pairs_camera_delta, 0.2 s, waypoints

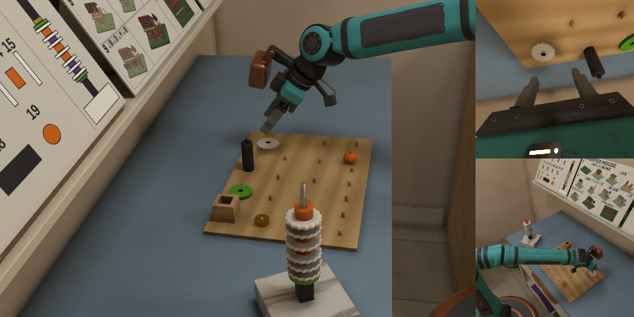R 71 -89 1396, -51 68 52, -16 52 -84, 65. Camera 1564, -7 -85 -52

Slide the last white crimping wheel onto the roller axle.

position x=-1 y=+15 z=+32 rotation rx=+0.3 ry=+0.2 rz=+0.1
